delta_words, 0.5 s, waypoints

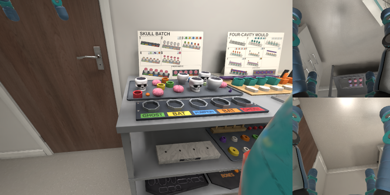R -208 -51 182, 0 100 0, -76 0 -65, 126, tips 0 -72 123, 72 0 123, 0 72 123, -72 0 123. L -489 -51 -96, 0 100 0, 75 0 66, 126, tips 0 73 123, 73 0 123, 0 -73 123, -73 0 123. Base. Head -41 29. Camera 214, 0 48 88, 100 0 0

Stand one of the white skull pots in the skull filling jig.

R right 80 down 10 away 100 cw 21 close 34t500517500i478500500m500478500r522500500 L right 1 tipaway 0 B500500500
